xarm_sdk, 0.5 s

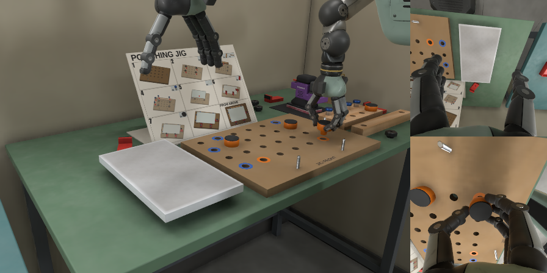R 386 -178 72, 1 0 -100, -99 -17 -1, 37, tips 0 -25 144, 23 20 146, 0 30 147, -23 19 145. L 379 332 301, -1 0 -100, 0 100 0, 126, tips 0 76 145, 23 -74 147, 0 -74 147, -23 -74 147. Base. Camera -186 701 405, 74 -56 -36, -60 -80 0
right.set_servo_cartesian([386.4, -178.3, 71.8, -179.7, -0.2, -80.5])
right.set_gripper_position(252)
right.move_thumb(0.0, -24.6, 144.0)
right.move_index(23.0, 19.7, 145.9)
right.move_middle(0.0, 30.4, 147.0)
right.move_ring(-23.0, 18.5, 144.8)
left.set_servo_cartesian([379.3, 332.0, 300.5, 179.9, -0.4, -179.7])
left.set_gripper_position(850)
left.move_thumb(0.0, 75.7, 144.9)
left.move_index(23.0, -74.1, 146.5)
left.move_middle(0.0, -74.1, 146.5)
left.move_ring(-23.0, -74.1, 146.5)
base.move(0.0, 0.0, 0.0)

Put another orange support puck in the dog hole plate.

right.set_servo_cartesian([386.8, -179.8, 67.8, -179.9, -0.4, -80.5])
right.set_gripper_position(154)
right.move_thumb(0.0, -6.2, 137.2)
right.move_index(23.0, 11.7, 143.7)
right.move_middle(0.0, 12.3, 142.9)
right.move_ring(-23.0, 13.1, 143.2)
left.set_servo_cartesian([379.2, 331.9, 300.5, 179.9, -0.4, -179.7])
base.move(0.2, 0.0, 0.0)
